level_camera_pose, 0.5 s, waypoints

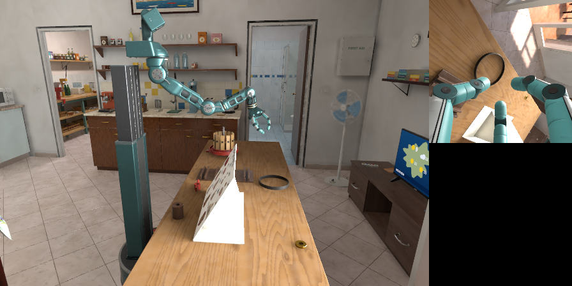R 294 369 1559, 40 76 -50, 10 -59 -80, 36, tips 0 -26 153, 23 13 152, -23 13 152. Base. Camera 635, 0 28 96, 100 0 0
R573592640540576450510441420036t500500500i500500500m500500500 B500500500

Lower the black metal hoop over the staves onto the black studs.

R577587627517589458463466414036
